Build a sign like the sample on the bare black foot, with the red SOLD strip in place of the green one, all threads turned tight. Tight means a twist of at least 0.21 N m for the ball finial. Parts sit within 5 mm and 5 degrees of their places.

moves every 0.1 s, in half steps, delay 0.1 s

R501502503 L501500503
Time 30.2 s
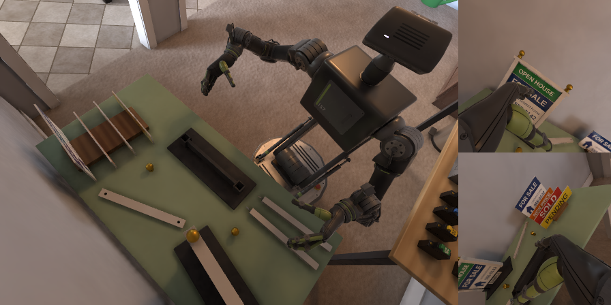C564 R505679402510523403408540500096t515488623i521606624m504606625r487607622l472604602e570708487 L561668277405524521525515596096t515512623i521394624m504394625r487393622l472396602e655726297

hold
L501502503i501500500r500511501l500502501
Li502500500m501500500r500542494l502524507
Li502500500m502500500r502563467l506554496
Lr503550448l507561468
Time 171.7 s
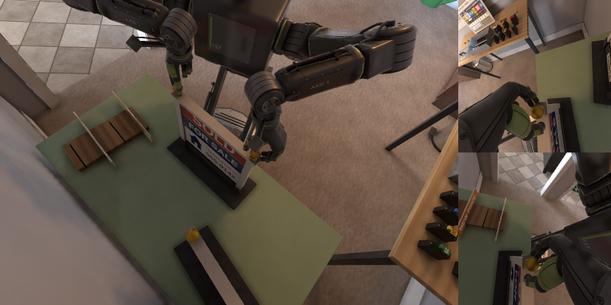C564 R475648371512594468466534588041t515519624i524575625m507575625r490540566l479539559e418598404 L533648320466594505407466514041t515481624i524425625m506425625r490460566l479461559e592585354

R499502502500478500500 L499502502500480500500
hold
L501502503500500500500
hold
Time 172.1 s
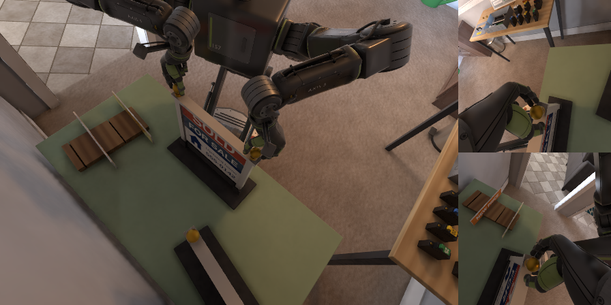C564 R474648371519594472447534578041t515519624i524575625m507575625r490540566l479539559e418598404 L533648319466594498406466493041t515481624i524425625m506425625r490460566l479461559e590584354

hold
R501506503t500505500i500495500m500495500 L498504503t500494500i500505500m501506500
R502510501501500498500m500490500 L496508502t501497500i500501500m500501500
Rt500505500i500495500m500496500 L496508502t501485497i499506499m500506498r500500498l500499499
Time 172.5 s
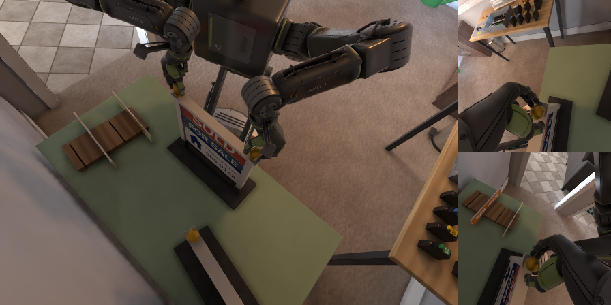C564 R475648371519594472447534578036t515521624i524572625m507572625r490540566l479539559e418598404 L532649320466594498406466493036t515478624i524428625m506428625r490460566l479461559e591584354

R501504503t500504500i500495500m500495500 Lt500496500i500504500m500505500r499500500l500500501
R501504503t500504500i500495500 L501502503m500504501l500500501
R501504503i500498500m500499500 Lt500501501i500499501m500499501r500500501
Rt500512497i499495498m499495498r500500498l500501499 L501502503t502484496i499505499m500504498r500500498l500499498
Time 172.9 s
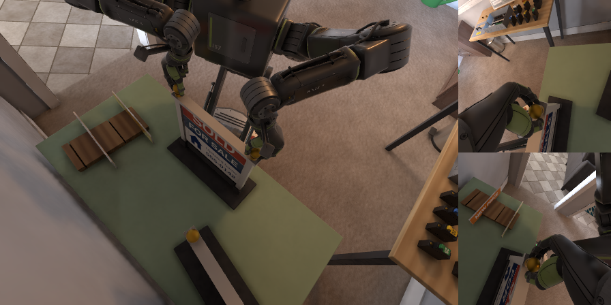C564 R475649371519594472448534578026t515525625i524566625m507566625r490540566l479539559e418599403 L532650320466594498406466494027t515474624i524431625m506432625r490460566l478461560e590585353

R501504503500504500500t501520494i499492497m499491496r500500497l501500497 L499502502499504502500t503472490i498512496m500511495r500500497l501500497
R501504503500524500500t502518495i499493498l501501497 L499502502500524500500t503469487i498517494m499516493r500500497l501499497
R501504503498548499500m500490497r500500497e500490507 L500502500498548499500t503472489i498515496r500500497l501499497
R502504504498578499500r500500497l501500498 L498502499499576502500t502473489i499513497m500516494r500500497
